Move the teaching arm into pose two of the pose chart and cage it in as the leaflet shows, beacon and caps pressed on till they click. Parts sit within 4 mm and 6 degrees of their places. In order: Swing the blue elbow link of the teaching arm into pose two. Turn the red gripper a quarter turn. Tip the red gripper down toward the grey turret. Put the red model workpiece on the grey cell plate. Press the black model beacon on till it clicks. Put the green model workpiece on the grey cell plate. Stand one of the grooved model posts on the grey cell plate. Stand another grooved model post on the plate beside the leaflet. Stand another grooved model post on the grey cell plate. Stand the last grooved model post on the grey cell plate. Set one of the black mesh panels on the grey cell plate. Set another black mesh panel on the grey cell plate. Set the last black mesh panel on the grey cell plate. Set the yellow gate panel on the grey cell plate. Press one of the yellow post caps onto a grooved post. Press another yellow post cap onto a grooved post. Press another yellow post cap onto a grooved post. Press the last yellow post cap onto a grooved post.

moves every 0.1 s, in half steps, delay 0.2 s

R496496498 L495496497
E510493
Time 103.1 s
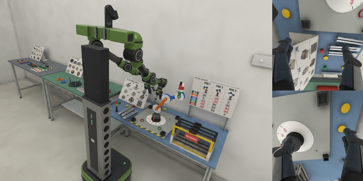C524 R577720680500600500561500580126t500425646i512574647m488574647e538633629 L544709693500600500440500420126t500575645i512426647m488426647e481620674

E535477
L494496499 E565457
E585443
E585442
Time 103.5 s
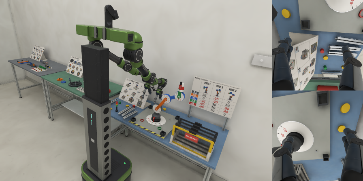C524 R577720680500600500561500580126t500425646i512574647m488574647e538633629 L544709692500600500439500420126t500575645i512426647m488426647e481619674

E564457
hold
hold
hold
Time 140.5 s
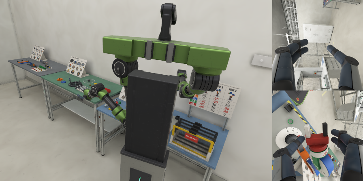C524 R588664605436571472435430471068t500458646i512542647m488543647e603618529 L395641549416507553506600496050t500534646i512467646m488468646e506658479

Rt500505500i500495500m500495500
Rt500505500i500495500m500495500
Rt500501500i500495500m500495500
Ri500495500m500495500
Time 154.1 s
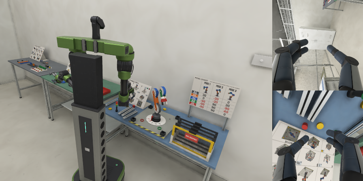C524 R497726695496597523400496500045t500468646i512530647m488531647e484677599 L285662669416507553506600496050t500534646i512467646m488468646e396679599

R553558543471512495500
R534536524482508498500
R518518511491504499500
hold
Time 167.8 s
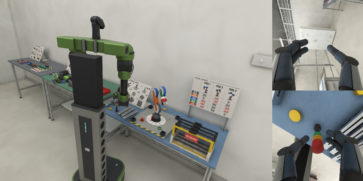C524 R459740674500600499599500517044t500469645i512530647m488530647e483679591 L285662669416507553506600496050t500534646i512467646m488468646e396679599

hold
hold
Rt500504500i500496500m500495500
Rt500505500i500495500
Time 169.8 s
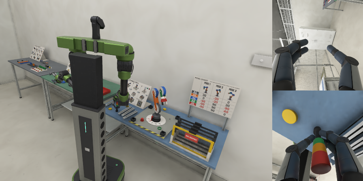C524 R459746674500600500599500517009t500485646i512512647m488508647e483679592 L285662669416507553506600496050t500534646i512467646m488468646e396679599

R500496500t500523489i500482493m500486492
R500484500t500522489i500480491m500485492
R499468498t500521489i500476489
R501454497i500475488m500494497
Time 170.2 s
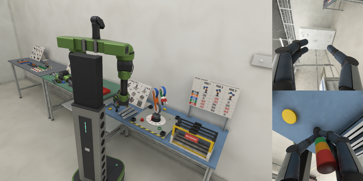C524 R459746674500600500599500517000t500491644i512513647m488501643e483679592 L285662669416507553506600496050t500534646i512467646m488468646e396679599

R501448497m500496498
R501458497i500475487
hold
Rt500521488i500473486m500495498
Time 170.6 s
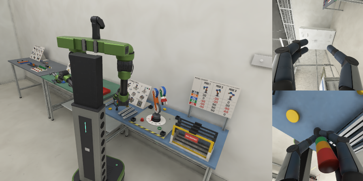C524 R459739674500600500599500517000t500491644i512513647m488499642e483679591 L285662669416507553506600496050t500534646i512467646m488468646e396679599

hold
Rt500522487i500472485
Rm500494498
R499496496503500501500t500523486i500471484m500494497
R497488484511498501500t500524486i500470484
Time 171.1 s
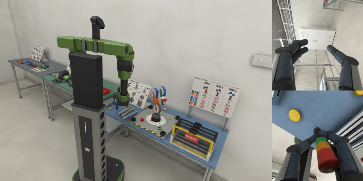C524 R459737674500600500599500517000t500491644i512513647m488499643e483679591 L285662669416507553506600496050t500534646i512467646m488468646e396679599

R495476466519494500500i500470483m500493497
R491460444534488499500t500525485i500469483
R490446427544484500500i500468482
R488436415550482498500
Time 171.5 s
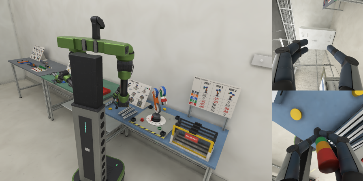C524 R458734670500600508598498519000t500491644i512513647m488499643e483680583 L285662669416507553506600496050t500534646i512467646m488468646e396679599

R487432413550480498500t500528483i500466480m500492496
R489438425546482497500
R493450441535486498500t500528482i500466479
R496468463523492499500
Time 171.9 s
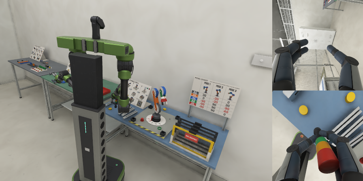C524 R456724658499594535596490528000t500492644i512513647m488499643e486680559 L285662668416507553506600496050t500534646i512467646m488468646e396679599

hold
R499494492504498501500
hold
Ri500465479m500493497
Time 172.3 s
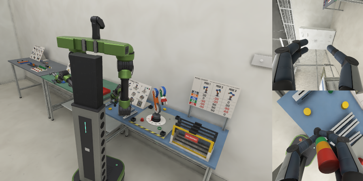C524 R455721654499590544595487530000t500492644i512513647m488499643e488678551 L285662668416507553506600496050t500534646i512467646m488468646e396679599

hold
hold
B500494497
B500484492
Rt500527483i500465478m500494498 B501474487
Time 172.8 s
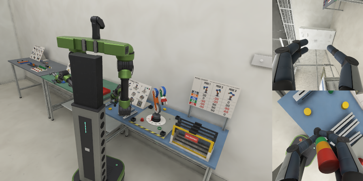C524 R456721654499590544595487530000t500492644i512513647m488499643e489678550 L285662669416508553506600496050t500534646i512467646m488468646e397679598

B501464482
B501454478
B501447474
B500441471
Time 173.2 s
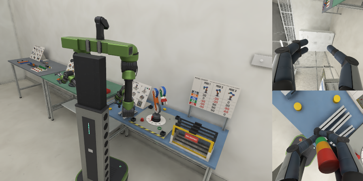C524 R475721647501590544596487525000t500491644i512513647m488499644e502678542 L305662671419507558506600496050t500534646i512467646m488468646e413679595

Ri500464477m500495498 B500437469
B500435468
R499498498 B501436468
B501437468
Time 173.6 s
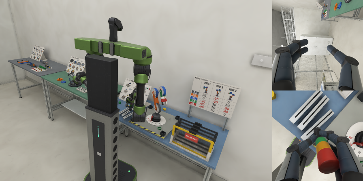C524 R507721633505590543598487516000t500491644i512513647m488499644e524678525 L341662673424507565505600495050t500534646i512467646m488468646e440679587

B500440470
B500445473
B501453477
Ri500464476m500496498 B501462481
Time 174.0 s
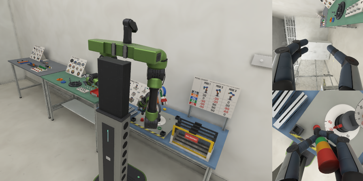C524 R538721616508590543599487507000t500491644i512513647m488499644e545678508 L376661671431507572505600495050t500534646i512467646m488468646e466679576

B500471485
B500481490
B500492496
hold
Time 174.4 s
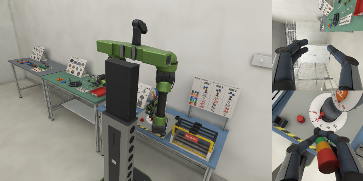C524 R553721606510590542599488502000t500491644i512512647m488499644e554678498 L393661668434507575504600495050t500534646i512467646m488468646e479679570

Ri500463475m500497499
hold
hold
hold
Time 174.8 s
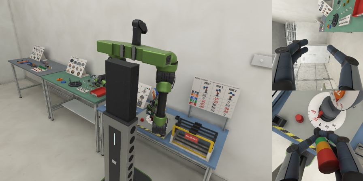C524 R552721606511590542599487502000t500491644i512512647m488499644e554678498 L392662669434508575505600494050t500534646i512467646m488468646e479679570

R514504492495510506500
R523510488487522512500
R522518479479532522500
R512524469472538533500
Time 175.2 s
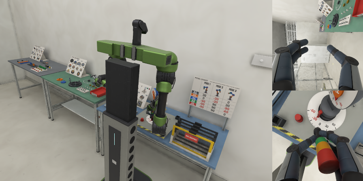C524 R554721605510591540599490498000t500491644i512512647m488499644e554678498 L393662668434507575505600494050t500534646i512467646m488468646e480679570

R497528458469538542500i500463474m500498500
R487526450469538549500
R484522450470536554500
R488516452471534555500
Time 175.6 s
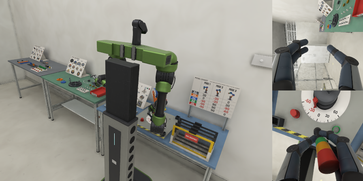C524 R554725600497597524597508478000t500491644i512512646m488499644e552678499 L393662669434507575505600494050t500534646i512467646m488468646e480679570

R504510460472534557500
R526506471475534555500
R563504489478536548500
R600504505481534538500
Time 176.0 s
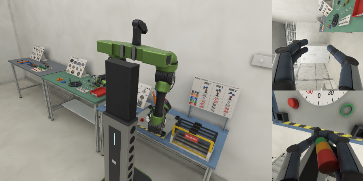C524 R553728593470595512585532457000t500491644i512512646m488499644e548679501 L393662668434507575505600494050t500534646i512467646m488468646e480679570

R627506523485528523500
R639508533487518506500
R642508544490510493500
R640508555490502480500
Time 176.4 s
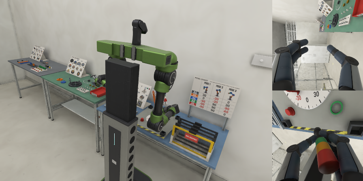C524 R570729595456589510570540441000t500491644i512512646m488499644e552680513 L393662669434507575505600494050t500534646i512467646m488468646e480679570

R634508567492496471500
R626504580494490465500i500462473m500499500
R612500595495484459500
R599496608496480456500
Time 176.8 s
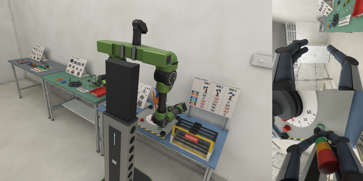C524 R592731605467594505574529440000t500491644i512512646m488499644e565680528 L393662669434507575505600494050t500534646i512467646m488468646e480679570

R582494621498476452500
R562494632501474453500
R540502639504470453500
R522512637506470457500
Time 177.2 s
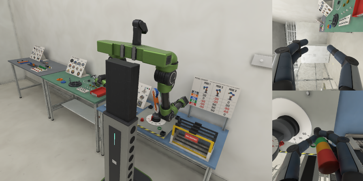C524 R608731623491600500586508449000t500491644i512512646m488500644e576675544 L393662669434507575505600494050t500534646i512467646m488468646e480679570

R507528610504474465500
R500540576505480477500
R496534540
R497520517503494493500
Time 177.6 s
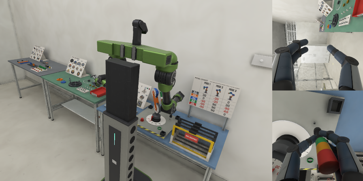C524 R611734642510599502592491462000t500491644i512512646m488500644e579669559 L393662669434507575505600494050t500534646i512467646m488468646e480679570

R498508504
hold
hold
hold
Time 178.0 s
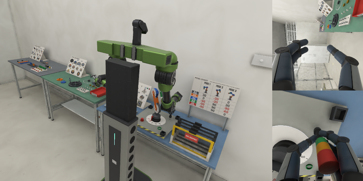C524 R611737644513599503593489465000t500491644i512512646m488500644e579668561 L393662669434507575505600494050t500534646i512467646m488468646e480679570

R498506501
R498512501498502504500
R498516501
R498516501
R499516498
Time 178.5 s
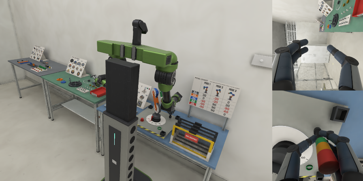C524 R611739645512599502593489464000t500491644i512512646m488500644e580667562 L393662669434507575505600494050t500534646i512467646m488468646e480679570

R499514498t500526484i500463474m500500501
R499512498
R499512498
hold
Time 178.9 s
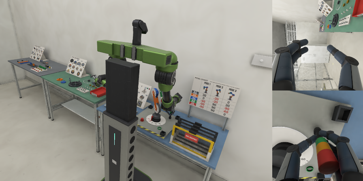C524 R611741645512599502593490464000t500491644i512512646m488500644e580667563 L393662669434507575505600494050t500534646i512467646m488468646e480679570

hold
hold
hold
R499504498
R500510497
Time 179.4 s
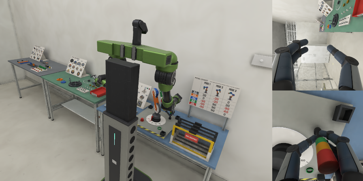C524 R610743645512599502593490464000t500491644i512512646m488500644e580667563 L393662669434507575505600494050t500534646i512467646m488468646e480679570

R500516497
R500516497
R499514498
hold
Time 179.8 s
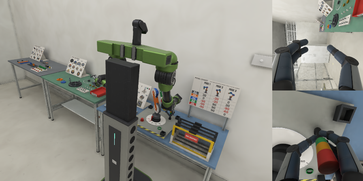C524 R611744645512599502593490464000t500492644i512512646m488500644e581666563 L393662669434507575505600494050t500534646i512467646m488468646e480679570

hold
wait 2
R500506497
R500500497
R500496497
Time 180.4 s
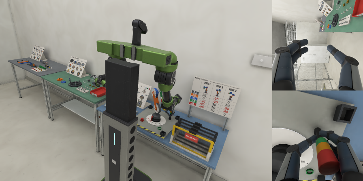C524 R610744645512599502593490464000t500492643i512512646m488500645e581666564 L393662668434507575505600494050t500534646i512467646m488468646e480679570

R499492498
R499492498
R499492498t500525485m500499500
hold
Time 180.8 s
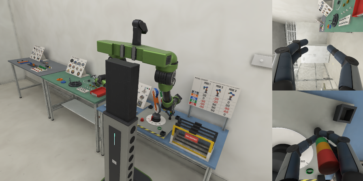C524 R610744645512599502593490464000t500492643i512512646m488500645e580667563 L393662669434507575505600494050t500534646i512467646m488468646e480679570

hold
R499496498
R499500498t500520490i500471484
R499502498t500507497i500489495
Rt500499500i500501500m500501500
Rt500498500i500502500m500503500
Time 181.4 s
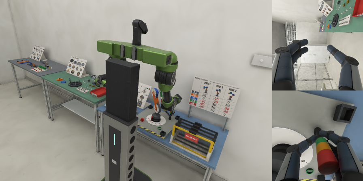C524 R610744645512599502593490464000t500491644i512513646m488500645e580667563 L393662669434507575505600494050t500534646i512467646m488468646e480679570

Rt500497500i500502500m500504500
Rt500496500i500502500m500505501
Ri500502500m500505501
Rt500499499i500501499m500506501
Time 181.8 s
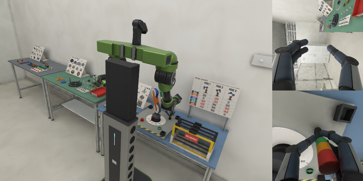C524 R610744644512599502593490464004t500488644i512517647m488501644e580666563 L393662669434507575505600494050t500534646i512467646m488468646e480679570

R502500499t500501500i500501499m500506502
Rm500507502
R502496499t500496501i500504500m500515503
R499476498t500486501i500514500m500530503
R496452498t500481502i500521500m500535502
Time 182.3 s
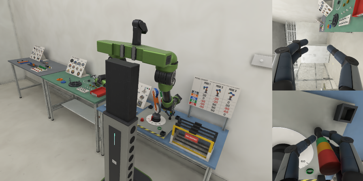C524 R610744644511599502593490464008t500487644i512519646m488504644e580666563 L393662669434507575505600494050t500534646i512467646m488468646e480679570

R493426497t500484501i500514500m500537499
R491412494t500496500i500499500m500508500
R492408496500500497500t500497500i500497500
R496410498i500496500m500490501
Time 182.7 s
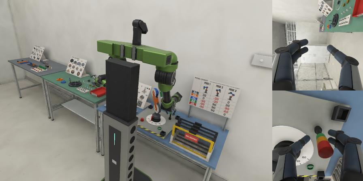C524 R610735645512599502593490464051t500470645i512535646m488541646e579668561 L393662669434507575505600494050t500534646i512467646m488468646e480679570

R500414500502500496500
R501414502504500495500
R497402507505498494500t500499500
R491384511510496490500
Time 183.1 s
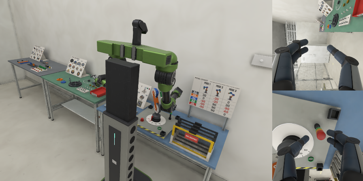C524 R609721645514599504593488464046t500469646i512531646m488531646e578669560 L393662669434507575505600494050t500534646i512467646m488468646e480679570

R481370518513494488500
R470362524518494487500
R458360527522492487500
R447362528525492487500
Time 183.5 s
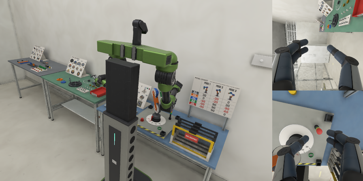C524 R607702648519598511593485465046t500468645i512531646m488531646e577669561 L393662669434507575505600494050t500534646i512467646m488468646e480679570

R435368526526490489500
R424374525529488489500
R413380523530486491500
R402388518531486492500
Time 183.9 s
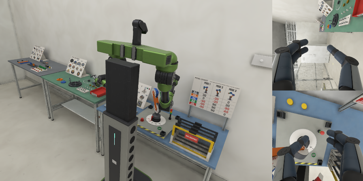C524 R598680653525593526593483468046t500468645i512531646m488531646e573668563 L393662669434507575505600494050t500534646i512467646m488468646e480679570

R392398513531484495500
R383408505530484498500
R374422496530484501500
R367440486528486502500
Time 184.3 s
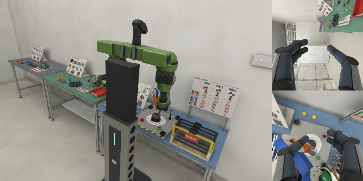C524 R582663657526587543595485473046t500468645i512531646m488531647e568668564 L393662669434507575505600494050t500534646i512467646m488468646e480679570

R364468472521488505500
R367500458515492507500
R386540444503498508500
R411576433491502509500
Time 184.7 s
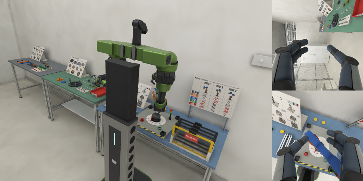C524 R560657654522581555597489478046t500468645i512531646m488531647e560672559 L393662669434507575505600494050t500534646i512467646m488468646e480679570

R442602429483508507500
R465618427475510506500
R485626427472512503500
R495630427470514502500
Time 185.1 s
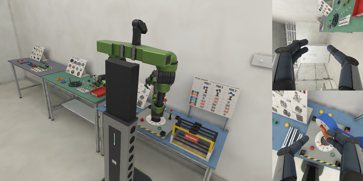C524 R548671644520585549597491476046t500468645i512531646m488531647e556677546 L393662669434507575505600494050t500534646i512467646m488468646e480679570

R504630426468514500500
R509630427468514500500
R511630426468514500500
R513630425468514500500
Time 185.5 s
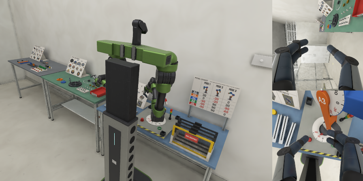C524 R548692633522592532595487470046t500468645i512531646m488531647e556680534 L393662669434507575505600494050t500534646i512467646m488468646e480679570

R509630427468512503500
R504628430472510505500
R498614445476506507500
R494594457483504507500
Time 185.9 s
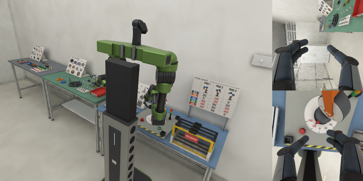C524 R549713621523596514593483466046t500468645i512531646m488531647e556681524 L393662669434507575505600494050t500534646i512467646m488468646e480679570

R494560475489502505500
hold
hold
hold
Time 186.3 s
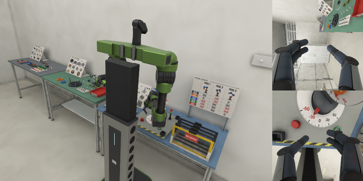C524 R549725616520598506593484466046t500468645i512531646m488531647e557681521 L393662669434507575505600494050t500534646i512467646m488468646e480679570

hold
hold
B500502501
B500508503
B500516506
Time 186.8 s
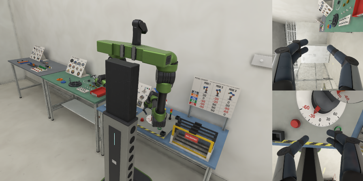C524 R549725616519598506593484466046t500468645i512531646m488531647e556681521 L393662669434507575505600494050t500534646i512467646m488468646e479679570

B500524510
B500532513
B499539516
B499545518
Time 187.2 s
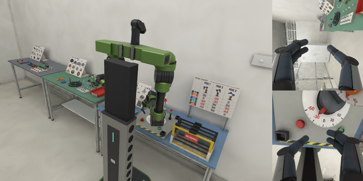C524 R541725621519598507593484468046t500468645i512531646m488531647e549681529 L384661670432507573505600495050t500534646i512467646m488468646e470679575

B499550520
B499555523
B499559524
B499562525
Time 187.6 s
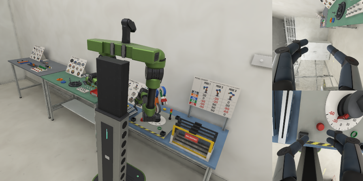C524 R518725635519598508595484474046t500468645i512531646m488531647e531681544 L359662675428507569505600495050t500534646i512467646m488468646e450679585

B498563526
B498563526
B499563526
B499561525
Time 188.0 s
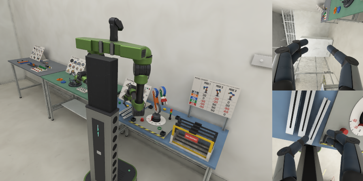C524 R487725652518598509597484481046t500468645i512531646m488531647e507681561 L325662679423507564506600495050t500534646i512467646m488468646e423679597

B498558524
B498555523
B499550521
B500544518
